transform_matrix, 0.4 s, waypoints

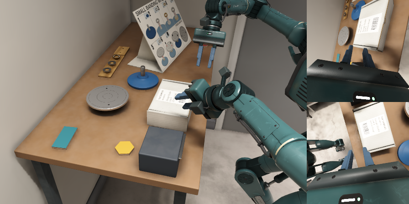R 437 -94 161, 5 52 -85, 100 -9 1, 30. L 480 134 143, 66 -50 -55, -64 -1 -77, 30. Base. Camera 421 780 609, 19 -79 -59, -97 -24 1
right matrix: 0.070 0.996 0.050 0.437 0.849 -0.086 0.522 -0.094 0.524 0.006 -0.851 0.161; gripper: 0.030
left matrix: -0.381 -0.643 0.664 0.480 -0.864 -0.007 -0.503 0.134 0.329 -0.766 -0.553 0.143; gripper: 0.030
base: 0.000 0.000 0.000

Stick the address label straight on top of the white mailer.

done
